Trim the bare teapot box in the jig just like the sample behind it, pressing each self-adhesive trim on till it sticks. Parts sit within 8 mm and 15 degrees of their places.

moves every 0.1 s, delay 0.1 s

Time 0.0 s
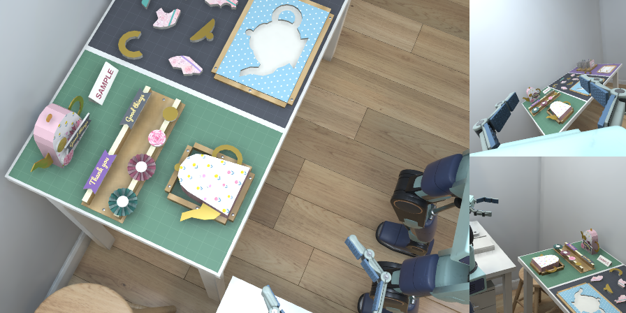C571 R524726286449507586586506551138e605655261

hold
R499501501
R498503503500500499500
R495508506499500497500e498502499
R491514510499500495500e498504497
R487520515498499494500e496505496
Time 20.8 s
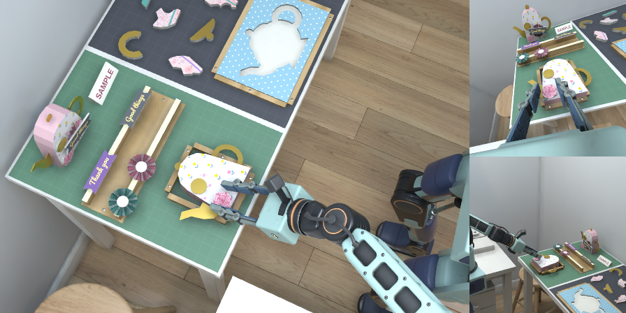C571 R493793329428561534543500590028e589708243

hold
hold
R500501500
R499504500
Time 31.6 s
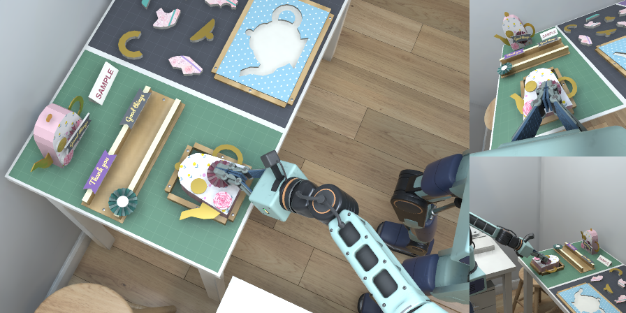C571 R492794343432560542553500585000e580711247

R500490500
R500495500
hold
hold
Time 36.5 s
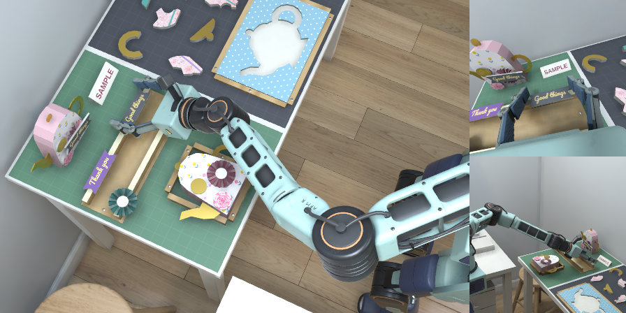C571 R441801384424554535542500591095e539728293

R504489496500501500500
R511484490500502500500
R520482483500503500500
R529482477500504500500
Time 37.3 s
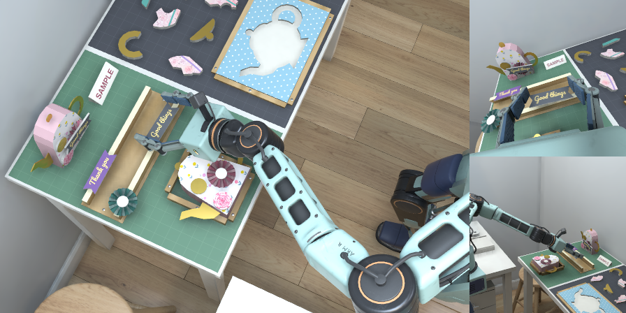C571 R461789367427554542550500587095e553716269

R538495469500504500500
R539498469500504500500
R538500470500505499500
R534502472500505499500
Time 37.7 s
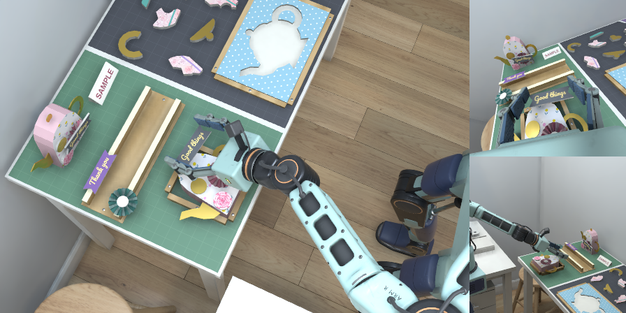C571 R478788354430554546555500583095e568713254

R530504476
R521506483500502500500
R513506491500502500500
R505505495
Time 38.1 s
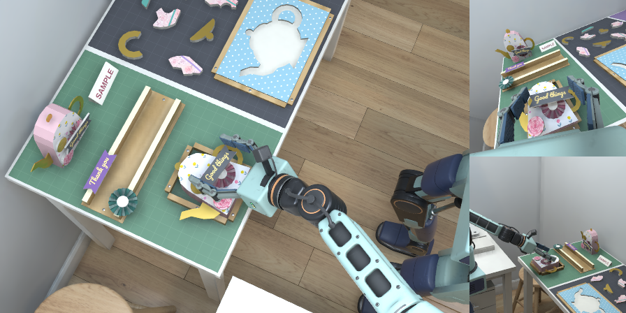C571 R487790346431554549558500581095e580713247

R502504498
hold
R500501500
hold
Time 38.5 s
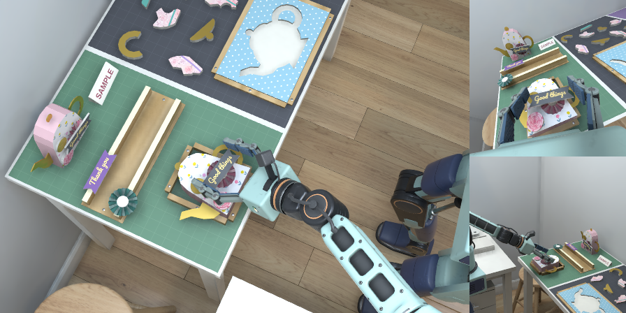C571 R488791346432554549559500581095e580713247

hold
R500505500
R500510500
R500511500
R500510500
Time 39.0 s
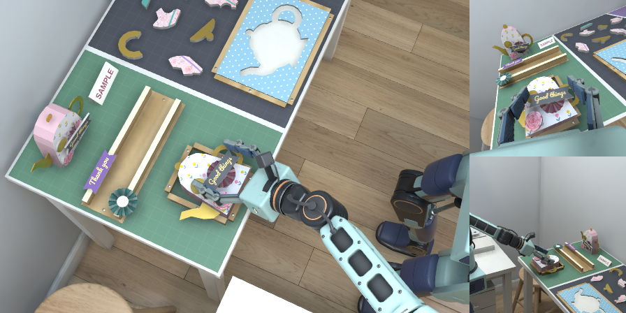C571 R488794346432554549559500581095e580717247

R500507500
R500504500
R500502500
hold
R500502500500501499500
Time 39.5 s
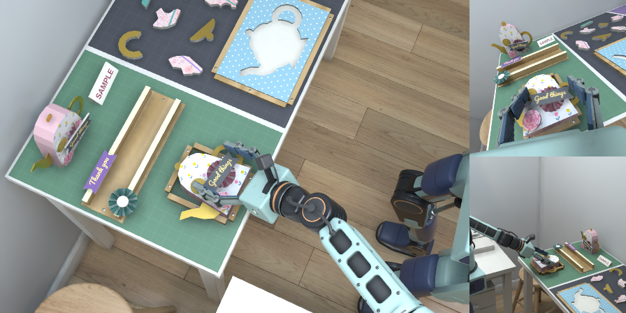C571 R488796346432554549559500581095e580719247

hold
R500502500500500500500
hold
hold
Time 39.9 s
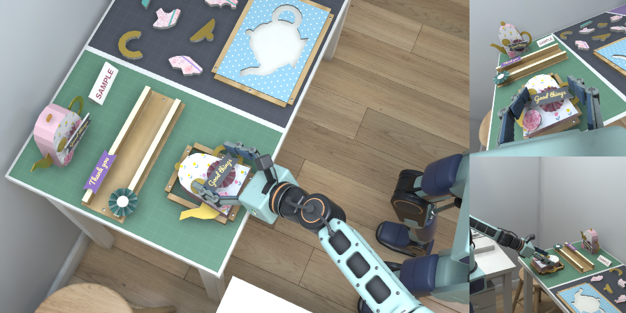C571 R488796346432554550559500581095e580719247

R500500500
hold
hold
hold
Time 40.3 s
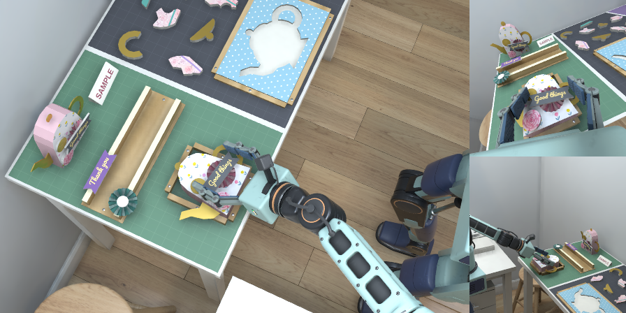C571 R488796346432554550559500581095e580718247

R500500500500500500508
hold
hold
hold
hold
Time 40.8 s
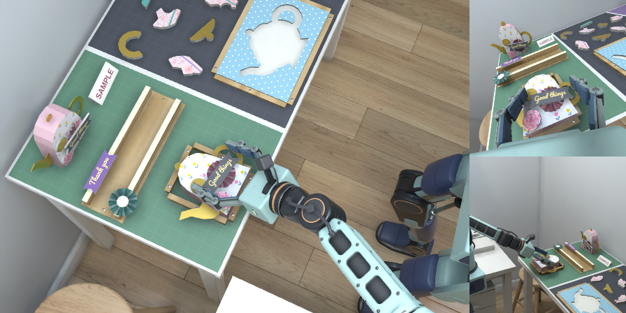C571 R488796346432554550559500581103e580718247

R500499500
R502497499499500499500
R506493496498500497500
R511489492497500496500
R511490493497500496500
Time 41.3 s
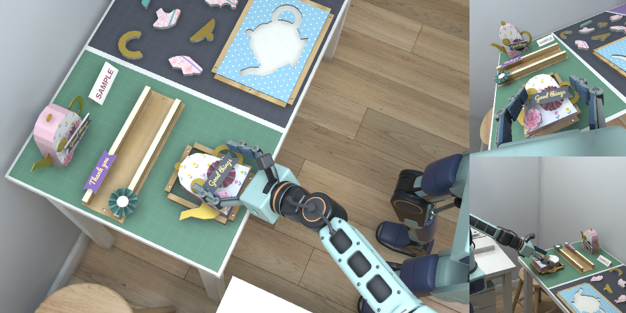C571 R490794345434557549559500581103e580710247

R507494495498500497500
hold
hold
hold
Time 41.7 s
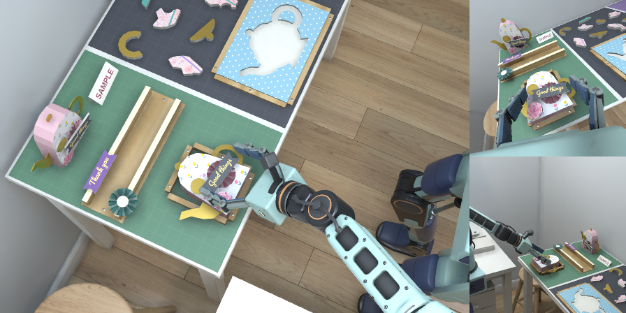C571 R492791343436560547559500581103e580704248

R500500500500500500460
R500500500500500500460
R500500500500500500460
R500500500500500500460
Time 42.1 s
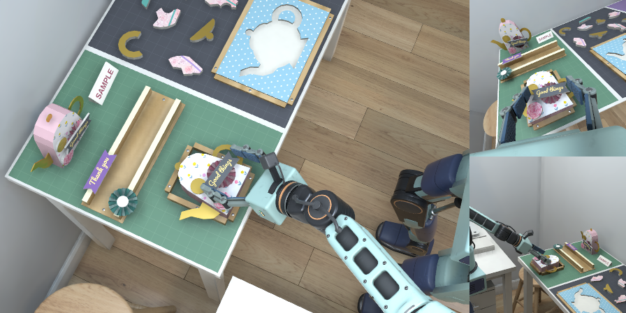C571 R492791343436560547559500581076e580704248

R500500500500500500460
R500500500500500500460
R500500500500500500460
R500500500500500500467
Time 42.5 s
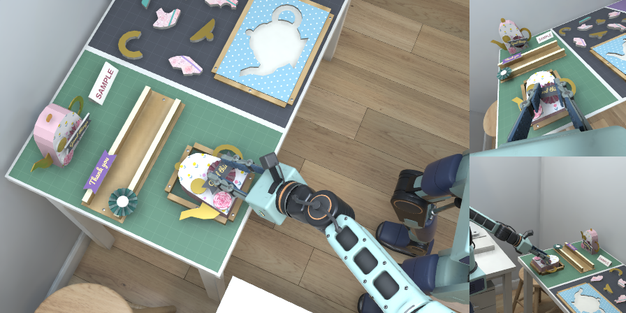C571 R492791343436560547559500581019e580704248

hold
hold
hold
R499503501
